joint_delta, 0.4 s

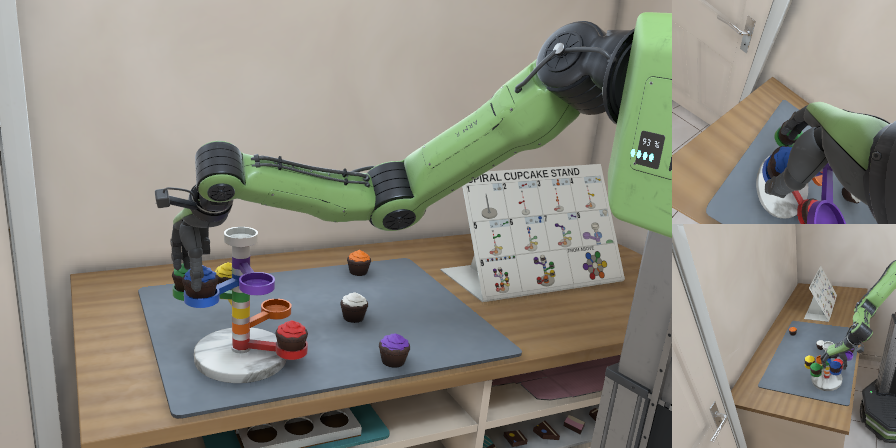R joints 25 40 79 -101 81, 492 -545 214, 4 1 -100, -12 -99 -1, 75, tips 15 2 124, 24 92 125, 6 92 125, -10 40 66. Torso joints 895. Base. Camera 849 431 671, -52 -79 -34, -85 53 5

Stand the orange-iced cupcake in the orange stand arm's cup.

R560514424544511501t500500500i500500501m500500500r500500500 B500500500
